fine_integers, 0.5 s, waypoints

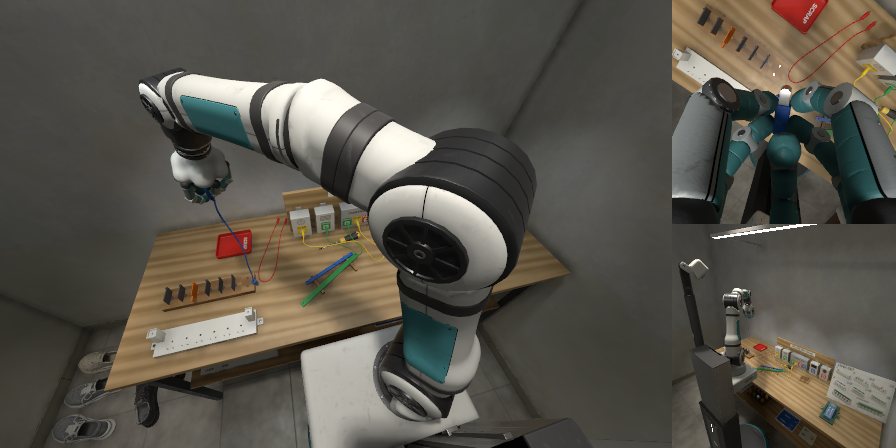R 507 359 502, 29 20 -94, -28 -92 -28, 18, tips 0 -22 145, 21 -6 147, 6 7 142, 12 -17 94, -13 -6 145. Base. Head -14 49. Camera 17 167 878, 64 -16 -75, -24 -97 0
50675,35926,50200,-28325,4677,-3701,1827,0,-2164,14494,2138,-635,14685,577,651,14174,1240,-1703,9361,-1306,-640,14528,0,0,0,-2434,8502

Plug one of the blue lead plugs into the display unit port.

50690,35838,50229,-28339,4682,-3702,368,0,-1835,14340,2135,-649,14680,-335,-284,13323,1241,-1710,9334,-336,-101,13902,1,-4584,-1,-2415,8502
